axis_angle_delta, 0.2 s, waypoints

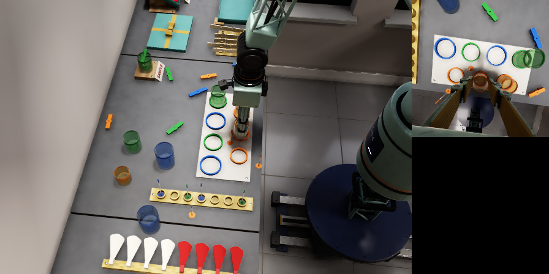R 604 20 895, 0 0 -100, 0 -100 0, 48. Base. Camera 650 799 1979, 5 -55 -84, -99 -10 0

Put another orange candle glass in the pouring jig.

position: 0.0 0.0 -0.5; gripper: 4.4
base: 0.0 0.0 0.0
